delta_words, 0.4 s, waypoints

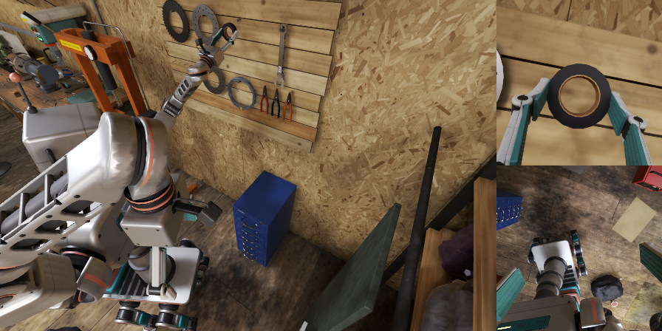R -142 435 207, 0 100 0, -7 0 -100, 144. L -105 315 1249, 52 -42 75, 82 1 -57, 75. Camera 1879, -2 69 72, 100 3 0

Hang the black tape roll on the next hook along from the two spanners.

R right 0 open 1 L right 16 up 5 away 15 tipaway 0 close 10
